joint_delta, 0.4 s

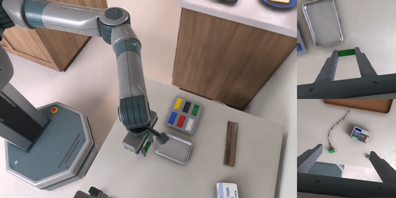R joints 99 32 -83 78 95 -103 47, 698 -226 159, 0 0 -100, 0 -100 0, 128. L joints 89 16 -86 75 83 -90 54, 725 51 42, 10 -1 -99, -8 -100 0, 45. Torso joints 618. Camera 834 -151 791, -21 44 -87, 92 40 -1

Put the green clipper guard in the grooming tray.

R501500500499500499500500 L514555497384517506356490 T499
